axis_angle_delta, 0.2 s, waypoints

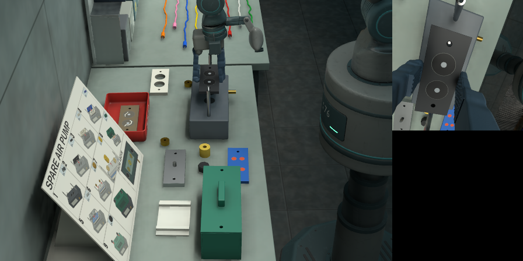R 454 -150 143, -8 2 -100, -94 34 9, 55. Camera 965 1348 1146, -22 -77 -60, -95 30 -2

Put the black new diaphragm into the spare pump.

position: 0.0 0.0 -0.3; rotation: -0.57 0.81 -0.13 0.1; gripper: 4.5
